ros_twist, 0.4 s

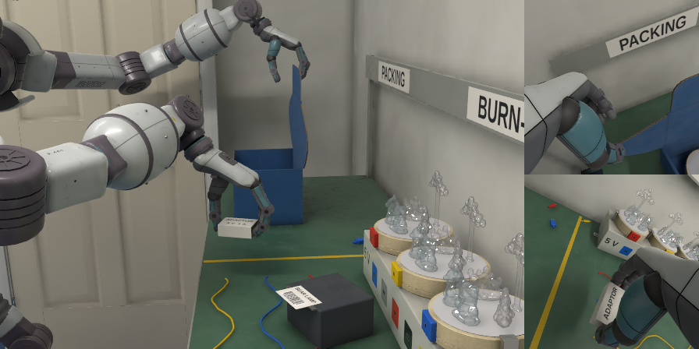R 685 -199 123, 0 0 -100, 95 -30 0, 70, tips 22 13 154, 30 103 155, 6 103 155. L 849 500 367, 1 -26 -97, -100 0 -1, 46, tips 21 -25 153, 29 -91 154, 6 -91 154. Base. Camera 699 -1382 538, 3 97 -25, 100 -4 -2

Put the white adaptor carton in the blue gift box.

right_twist: {linear: {x: 0.030, y: 0.203, z: 0.055}, angular: {x: 0.00, y: 0.00, z: 0.02}}
right_gripper: {position: 0.055}
right_thumb: {thumb_x: 0.000, thumb_y: 0.000, thumb_z: 0.000}
right_index: {index_x: 0.000, index_y: 0.000, index_z: 0.000}
right_middle: {middle_x: 0.000, middle_y: 0.000, middle_z: 0.000}
left_twist: {linear: {x: 0.000, y: 0.000, z: 0.000}, angular: {x: 0.00, y: 0.00, z: 0.00}}
left_gripper: {position: 0.046}
left_thumb: {thumb_x: 0.000, thumb_y: 0.000, thumb_z: 0.000}
left_index: {index_x: 0.000, index_y: 0.000, index_z: 0.000}
left_middle: {middle_x: 0.000, middle_y: 0.000, middle_z: 0.000}
cmd_vel: {linear: {x: 0.000, y: 0.000}, angular: {z: 0.000}}
